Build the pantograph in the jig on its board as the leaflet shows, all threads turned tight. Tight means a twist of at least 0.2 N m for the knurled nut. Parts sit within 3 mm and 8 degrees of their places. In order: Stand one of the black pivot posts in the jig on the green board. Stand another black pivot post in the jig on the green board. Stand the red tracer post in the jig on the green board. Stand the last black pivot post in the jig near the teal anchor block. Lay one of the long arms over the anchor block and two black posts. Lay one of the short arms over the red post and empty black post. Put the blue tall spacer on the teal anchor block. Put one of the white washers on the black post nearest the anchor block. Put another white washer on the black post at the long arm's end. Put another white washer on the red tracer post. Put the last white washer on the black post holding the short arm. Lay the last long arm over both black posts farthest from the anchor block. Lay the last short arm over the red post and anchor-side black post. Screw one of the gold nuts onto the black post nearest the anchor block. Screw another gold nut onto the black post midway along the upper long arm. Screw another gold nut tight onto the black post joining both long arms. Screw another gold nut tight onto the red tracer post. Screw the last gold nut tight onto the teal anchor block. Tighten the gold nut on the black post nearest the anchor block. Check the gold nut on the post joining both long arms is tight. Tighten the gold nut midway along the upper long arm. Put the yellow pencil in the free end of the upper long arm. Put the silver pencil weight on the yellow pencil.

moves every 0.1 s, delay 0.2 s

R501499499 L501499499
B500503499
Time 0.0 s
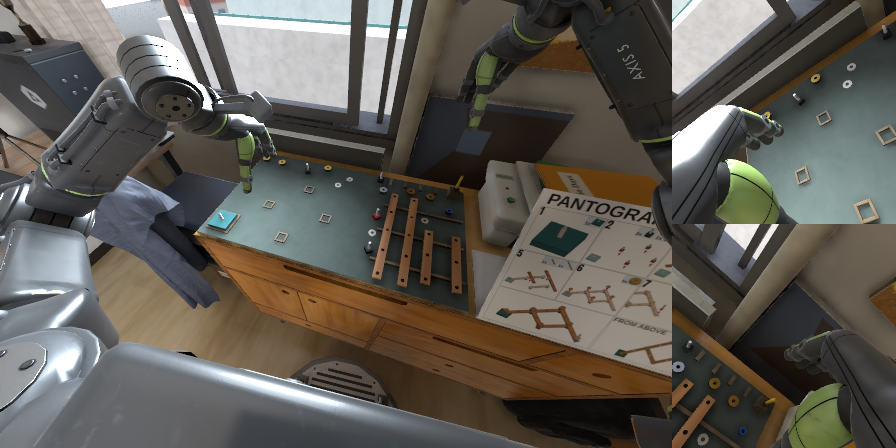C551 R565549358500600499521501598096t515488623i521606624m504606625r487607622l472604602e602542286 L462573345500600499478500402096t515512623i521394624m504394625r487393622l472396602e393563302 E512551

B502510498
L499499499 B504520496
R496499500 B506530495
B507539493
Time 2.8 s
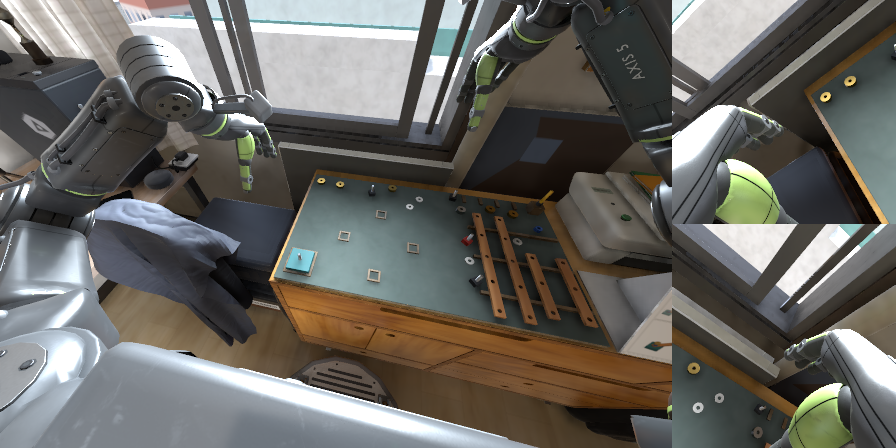C551 R565549358500600499521501598096t515488623i521606624m504606625r487607622l472604602e602541286 L462573345500600499478499402096t515512623i521394624m504394625r487393622l472396602e393563302 E512551

R500516499e499517501 L500515499e501517501
R501518499e499520501 L500517498e501520501
R501512499e499514501 L501512499e501515501
L501506499e501507501
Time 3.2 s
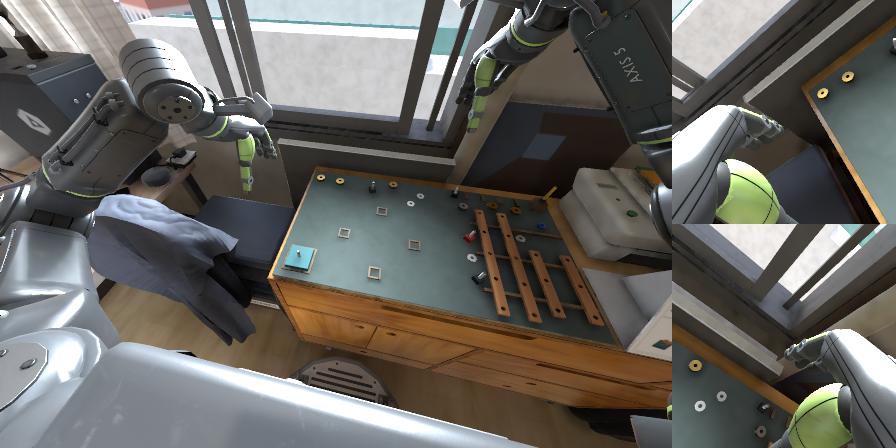C551 R565550358500600499521501598096t515488623i521606624m504606625r487607622l472604602e602541286 L462574345500600499478499402096t515512623i521394624m504394625r487393622l472396602e393563302 E512551

hold
hold
hold
hold
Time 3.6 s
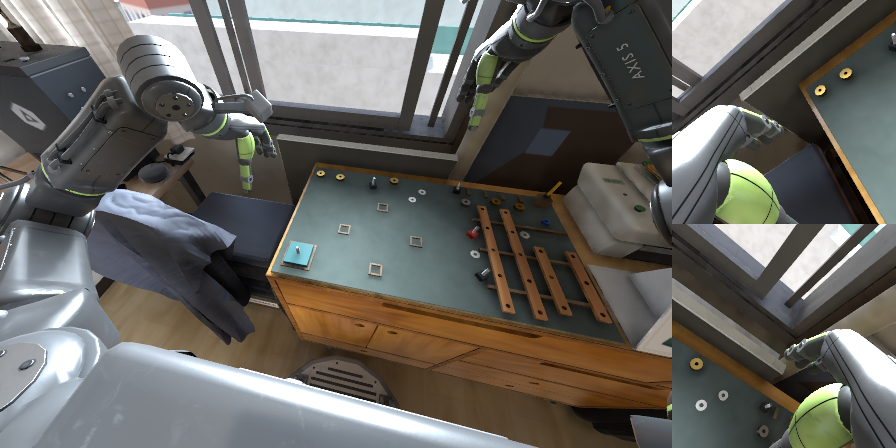C551 R565549358500600499521501598096t515488623i521606624m504606625r487607622l472604602e602542286 L462573345500600499478499402096t515512623i521394624m504394625r487393622l472396602e393563302 E512551

E498500
E481500
E452500
E420500
E400499
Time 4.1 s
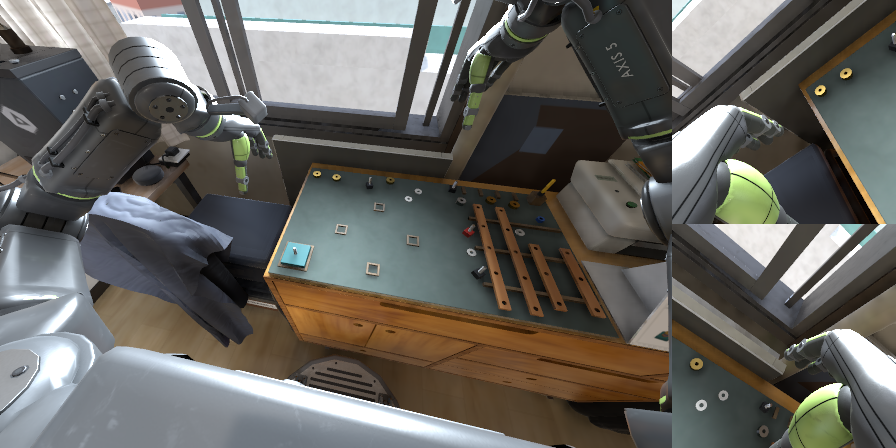C551 R560549361500600499517501598096t515488623i521606624m504606625r487607622l472604602e600542290 L457573344500600499482499402096t515512623i521394624m504394625r487393622l472396602e390563298 E510551

E397499
E415500
E447500
hold
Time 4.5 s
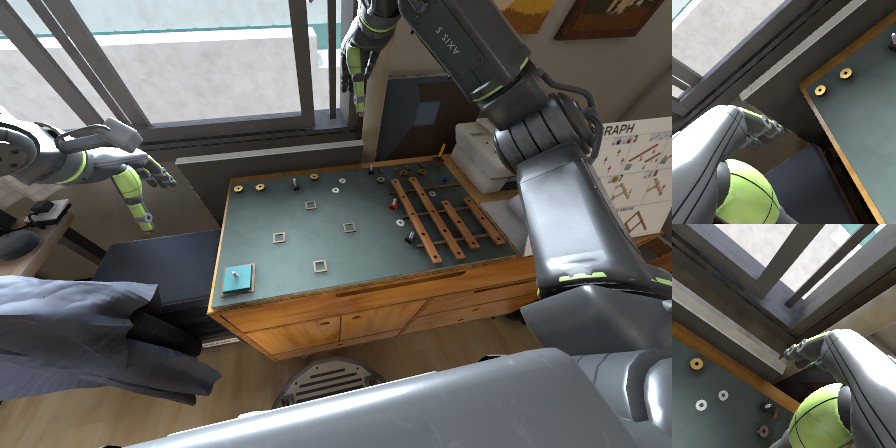C551 R503549373501600499477501597096t515488623i521606624m504606625r487607622l472604602e568542325 L416573317501600500522499403096t515512623i521394624m504394625r487393622l472396602e373563249 E486551

hold
hold
hold
hold
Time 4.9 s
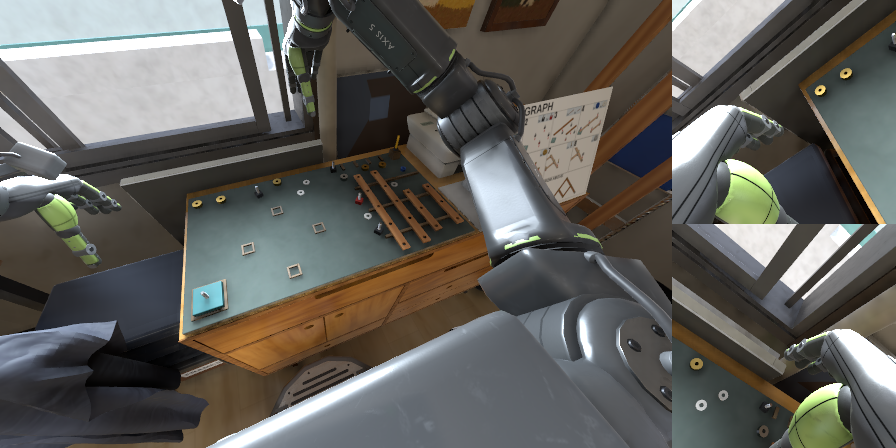C551 R485549372501600499464501593096t515488623i521606624m504606625r487607622l472604602e555542333 L406573306501600500535499406096t515512623i521394624m504394625r487393622l472396602e371563232 E479551

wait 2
Rr500498500
Ri501500500m501500500r500475500l501490505
Ri502500500m502500500r501445484l504460505
Rr502440459l507438484
Ri502500500r502461446l506447457
Rr502487461l503475456
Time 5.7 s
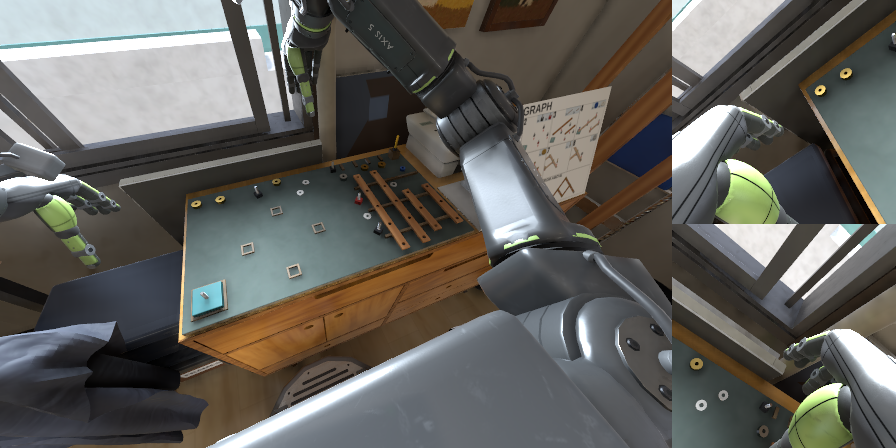C551 R484549372501600499464501593096t515488623i522605624m505606625r488565615l474578610e555542333 L405573305501600500535499406096t515512623i521394624m504394625r487393622l472396602e371563232 E479551

Rl500497475
Rr500500496l500502492
Rl501500496
R500500498500500501500r500500499l501500496
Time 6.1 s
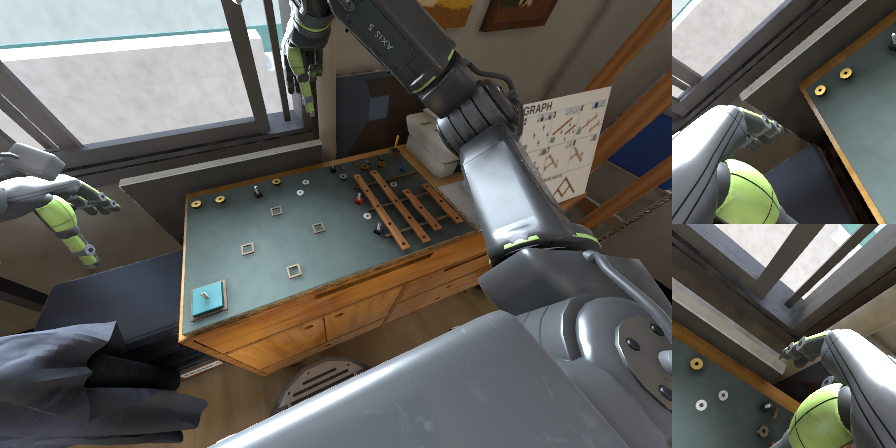C551 R484549372501600499464501593096t515488623i524605624m506606625r490540567l478539564e555542333 L405573305501600500535499406096t515512623i521394624m504394625r487393622l472396602e371563232 E479551

R498501497498500502500l500500498
R496503496496501504500l500500499e500500500
R492505495495502506500e501500500
R490506493493503508500e502502500
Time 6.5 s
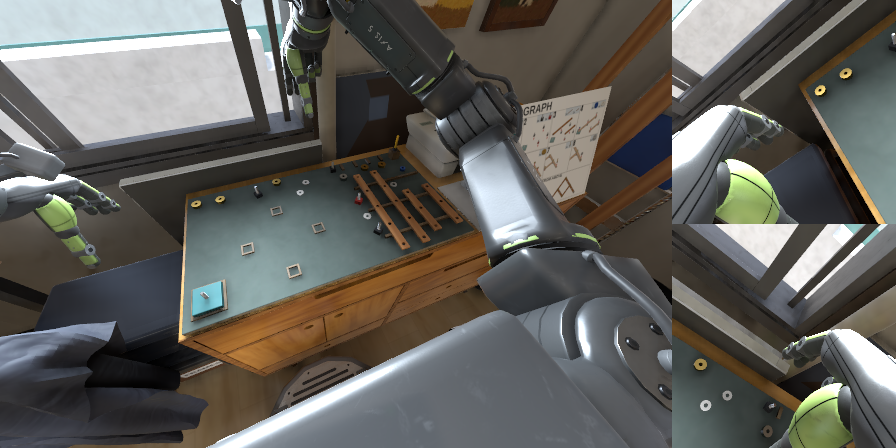C551 R483550372499600497464502593096t515488623i524605624m506606625r490540566l479539560e555542333 L405573305501600500535499406096t515512623i521394624m504394625r487393622l472396602e371563232 E479551

R487508490490503510500e502503500
R485509488488504512500e503503500
R483509487486505513500e502505500
R481508485483507514500e502506500
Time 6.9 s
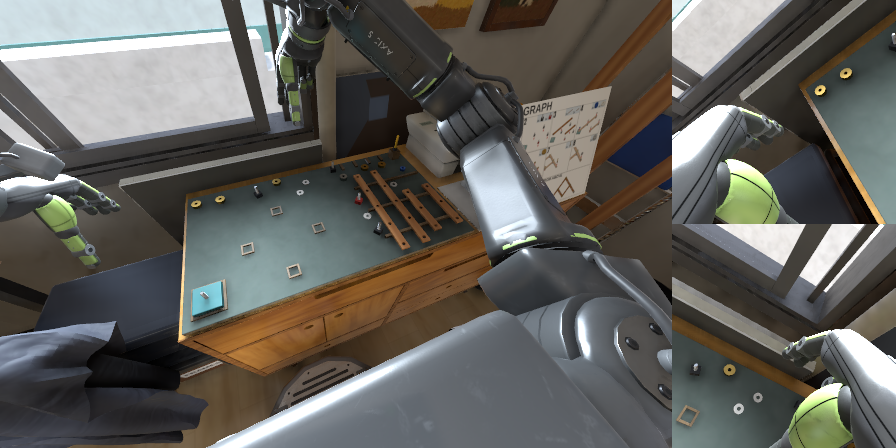C551 R477553368485598485468509594096t515488623i524605624m506606625r490540566l479539560e556542333 L405573305501600500535499406096t515512623i521394624m504394625r487393622l472396602e371563231 E479551

R480508483479508516500e500507501
R479506481476510517500e504507500
R479506480473512517500e502506501
R478501480470514517500e504505500
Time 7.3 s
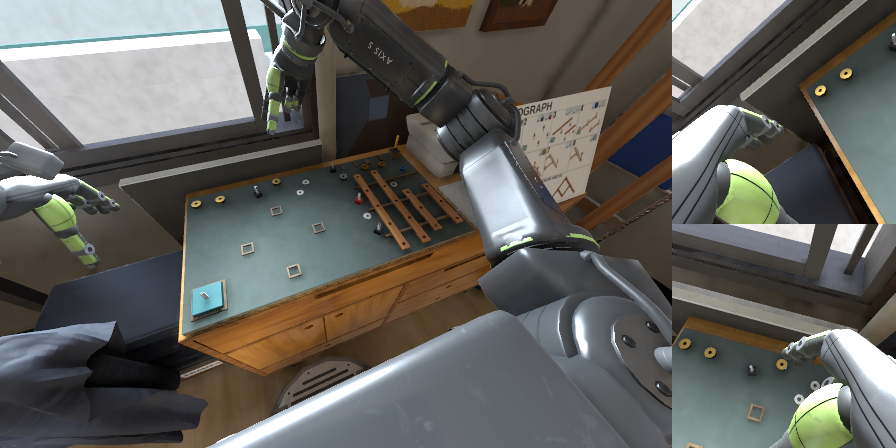C551 R467557360461584463474529592096t515488623i524605624m506606625r490540566l479539560e556545333 L405573305501600500535500406096t515512623i521394624m504394625r487393622l472396602e371563232 E479551

R479499481466515516500e503506500
R480497483461517515500e502508500
R481492487458519514500e503508500 Le500499501
R483490491455520513500e504510500
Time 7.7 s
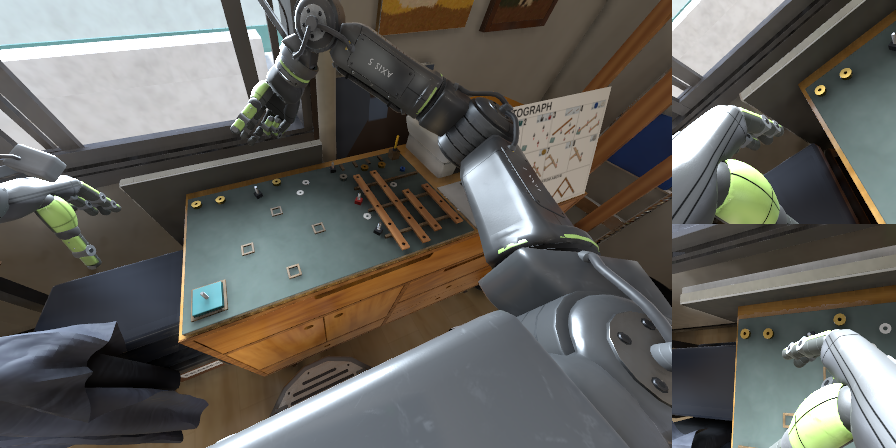C551 R456557351433547442482565574096t515488623i524605624m506606625r490540566l479539560e558548333 L405574305501600500535499406096t515512623i521394624m504394625r487393622l472396602e371564231 E479551

R485489495451521512500e504511500
R487485501447521511500e504508500
R490484508443522510500e506509499
R493479515440521511500e505512499
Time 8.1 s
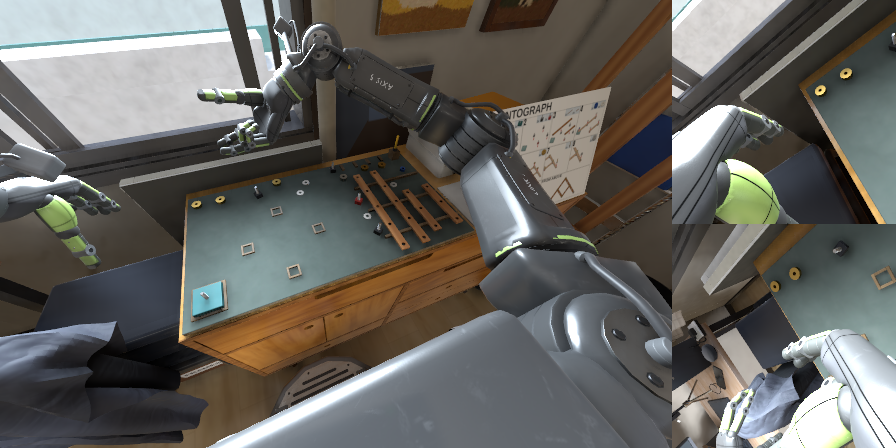C551 R447550349412492453481596520096t515488623i524605624m506606625r490540566l479539560e560551333 L405573305501600500535499406096t515512623i521394624m504394625r487393622l472396602e371563231 E479551

R496474520437520514500e505512499
R500470524437518517500e506515498
R507462527439516521500e505517498
R515458528444514523500e507517497
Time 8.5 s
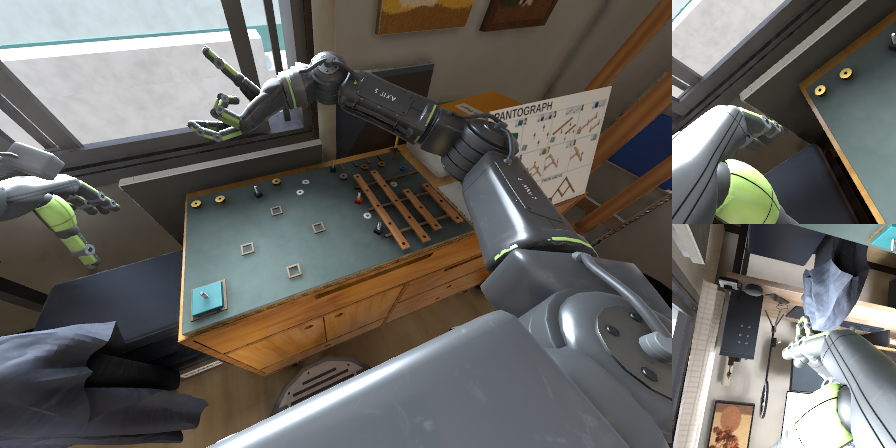C551 R444539359411456510458573446096t515488623i524605624m506606625r490540566l479539560e562555333 L405573305501600500535499406096t515512623i521394624m504394625r487393622l472396602e371563231 E479551

R523456527450513524500e506517497
R530458524457512524500e507518496
R535463521461511523500
R536471519462509521500
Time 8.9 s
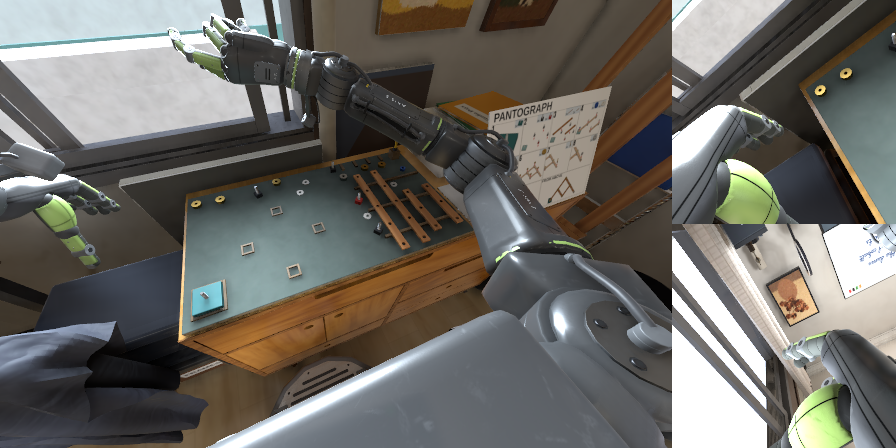C551 R452522373435460565431496428096t515488623i524605624m506606625r490540566l479539560e565561331 L405573305501600500535499406096t515512623i521394624m504394625r487393622l472396602e371563231 E479551

R534483517462507518500e503516496
R527498514462505514500e501513497
R515514510461503509500e497507499
R501529506459501505500e494502501
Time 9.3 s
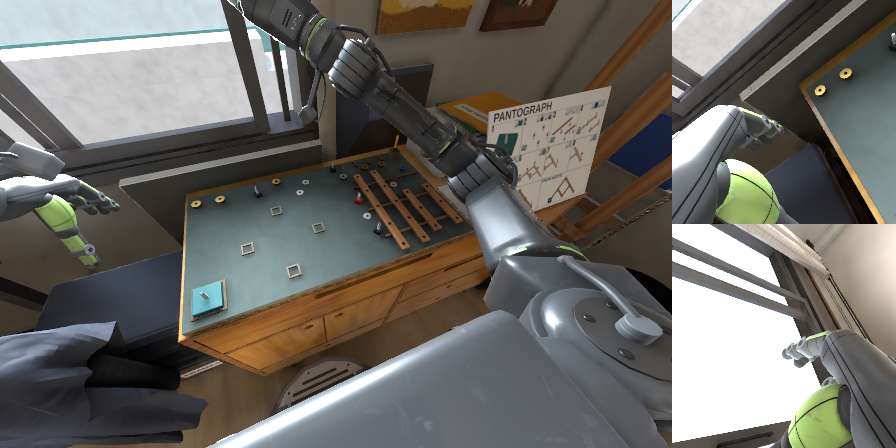C551 R467513383452490587433440456096t515488623i524605624m506606625r490540566l479539560e568567330 L405573305501600500535499406096t515512623i521394624m504394625r487393622l472396602e371563231 E479551

R485546501455498500500e490496503
R472562495453498495500e486489505
R469567491456500490500e484483506
R474565488462502488500e484480506
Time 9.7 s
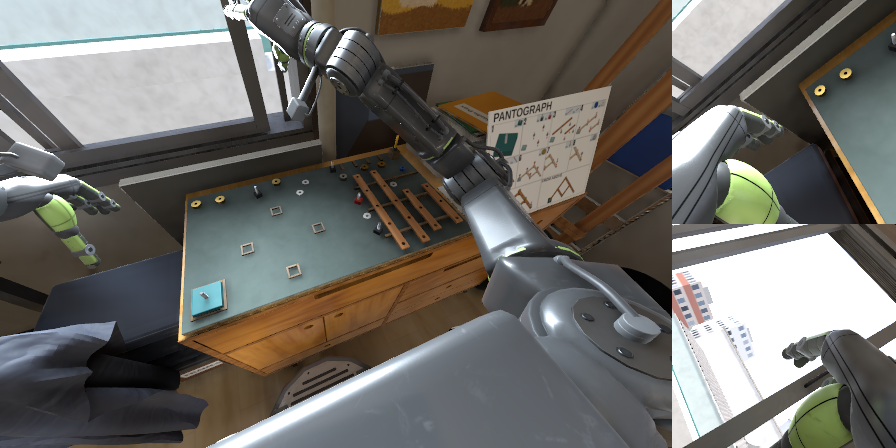C551 R464532385452544576436423504096t515488623i524605624m506606625r490540566l479539560e566568330 L405573306501600500535499406096t515512623i521394624m504394625r487393622l472396602e371563231 E479551

R483557488468504488500e485480505
R491550489473506488500e485481504
R497544489476507488500e486482503
R502538491479508488500e488483502
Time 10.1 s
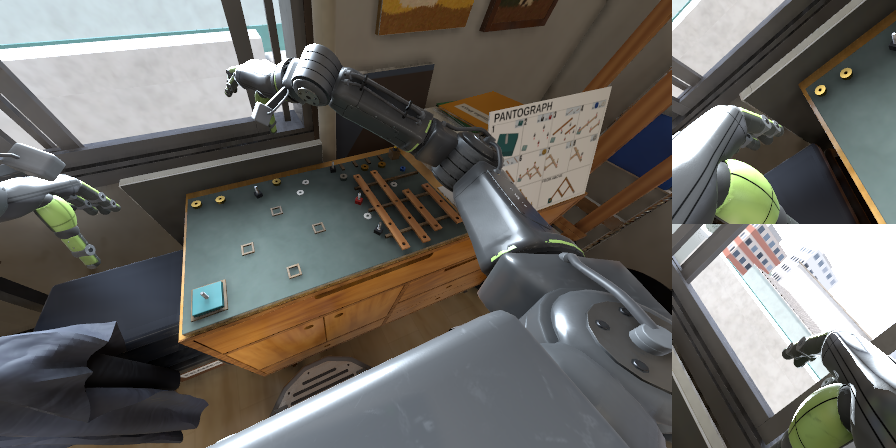C551 R454561379466584542426448543096t515488623i524605624m506606625r490540566l479539560e560561332 L405573305501600500535499406096t515512623i521394624m504394625r487393622l472396602e371563231 E479551

R506532492482509489500e488485502
R508526493485509490500e490487501
R509521494488509491500e491489501
R508515496491508493500e493488500 Le500497499
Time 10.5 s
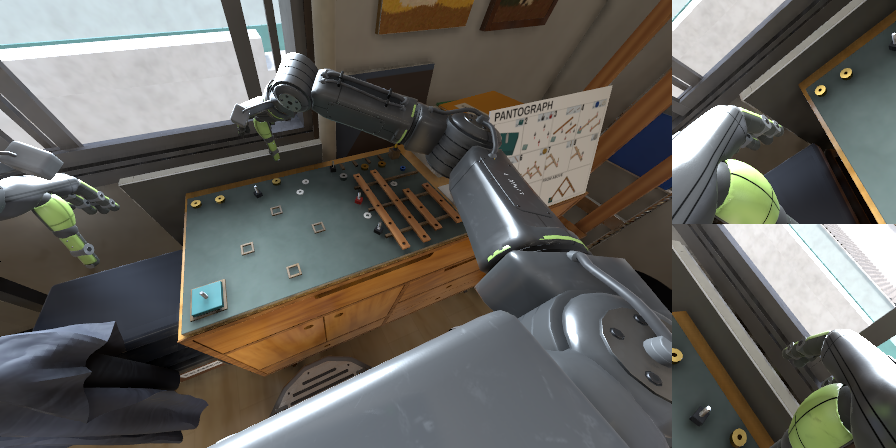C551 R456578374485598516427478565096t515488623i524605624m506606625r490540566l479539560e555552333 L405573305501600500535499406096t515512623i521394624m504394625r487393622l472396602e371562231 E479551

R508514496492506494500e494492500
R508508497494505495500e495493500
R506505498496504496500e495496500
R504502499498502498500e497497500 Le501503503
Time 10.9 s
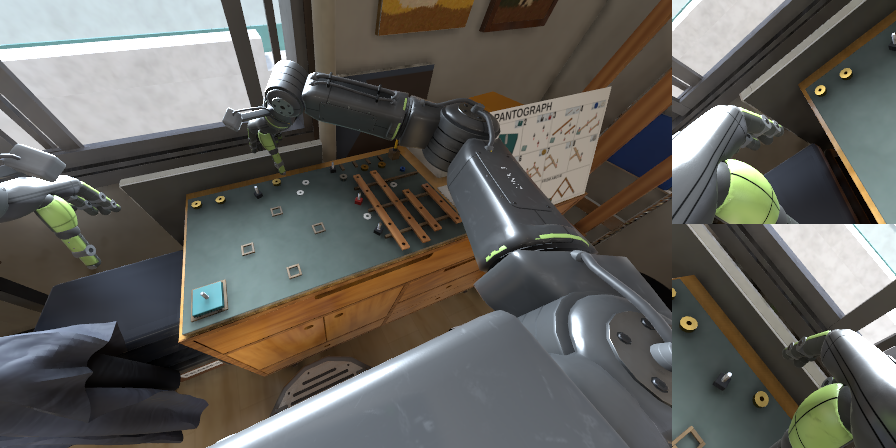C551 R460586372497600503433495574096t515488623i524605624m506606625r490540566l479539560e552549334 L406574305501600500535499406096t515512623i521394624m504394625r487393622l472396602e371563231 E479551

R502501499
hold
hold
hold
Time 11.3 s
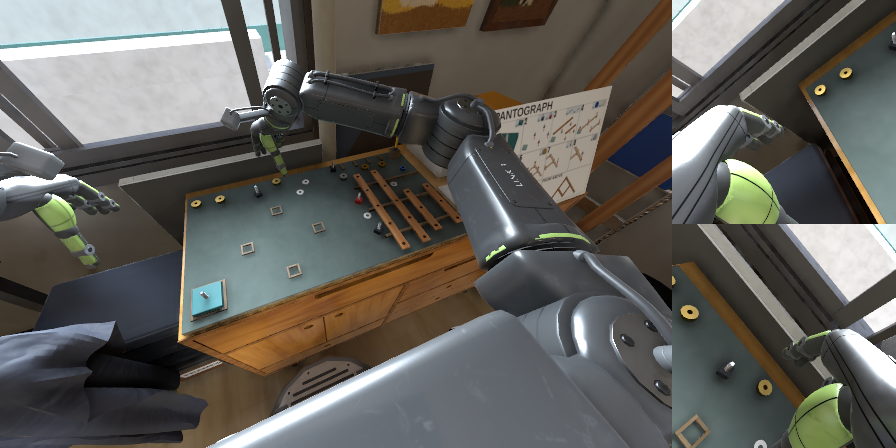C551 R461587371500600500435499576096t515488623i524605624m506606625r490540566l479539560e551547334 L405573305501600500535499406096t515512623i521394624m504394625r487393622l472396602e371563232 E479551

hold
hold
R502499499
R502498498
R502498499
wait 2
